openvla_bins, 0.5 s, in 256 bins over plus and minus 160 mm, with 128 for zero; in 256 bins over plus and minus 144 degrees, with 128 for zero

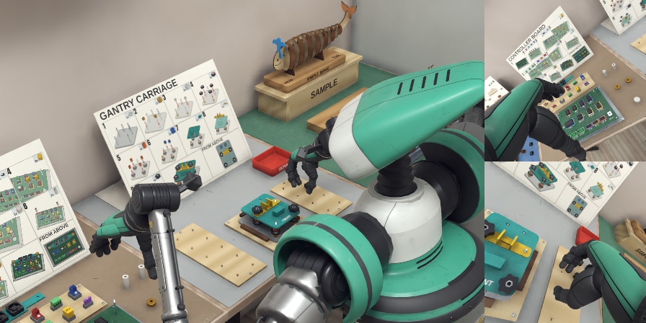R 154 61 2056, 2 84 53, -63 -40 67, 31, tips 15 24 124, 23 71 125, 6 70 125, -9 40 65, -21 39 58. L -205 181 1496, 1 85 53, 73 36 -58, 96, tips 15 12 123, 21 -106 124, 4 -106 125, -13 -107 122, -28 -104 102. Base. Camera 2065, -1 -85 -53

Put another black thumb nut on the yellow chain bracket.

143 112 175 127 104 113 85 128 127 128 128 128 128 128 128 128 128 128 128 128 128 129 128 128 128 128 128 128 255 128 128 128 128 128 128 128 128 128 128 128 128 128 128 128 128 128 128
